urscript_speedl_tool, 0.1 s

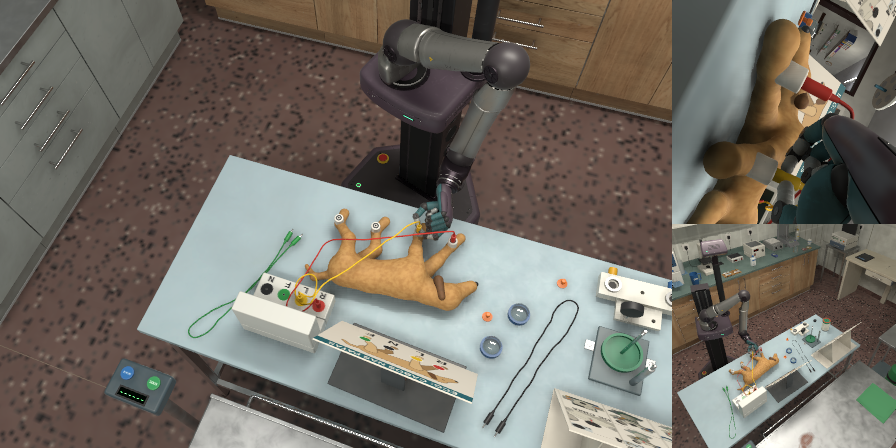R 102 1475 763, -87 24 -43, 44 -1 -90, 0, tips 14 35 106, 18 56 108, 7 45 63, -10 43 55, -22 42 51. Camera 1547, -6 88 47, 100 7 0

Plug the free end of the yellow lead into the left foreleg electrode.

speedl(in_tool([-0.014, 0.001, 0.006, 0.00, 0.00, 0.00]), a=5)
rq_move(255)
set_thumb([-0.008, -0.012, 0.011])
set_index([-0.003, 0.019, 0.020])
set_middle([0.000, 0.000, 0.000])
set_ring([0.000, 0.000, 0.000])
set_little([0.000, 0.000, 0.000])
